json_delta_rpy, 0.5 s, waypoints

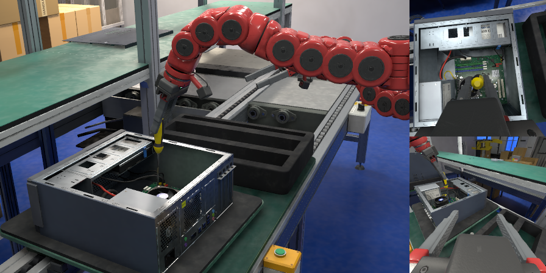R 702 -182 1127, 70 64 -32, 67 -74 -4, 80. L 814 190 1098, 41 -2 -91, -7 -100 -1, 23. Camera 238 1121 1518, 40 -83 -38, -90 -43 -1

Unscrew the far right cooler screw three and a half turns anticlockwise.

{"right": {"position": {"x": -0.1, "y": 0.2, "z": -0.1}}, "left": {"position": {"x": -1.1, "y": -0.8, "z": -6.3}, "rotation": {"roll": 0.1, "pitch": 0.2, "yaw": -3.4}, "grip": 0.00}}
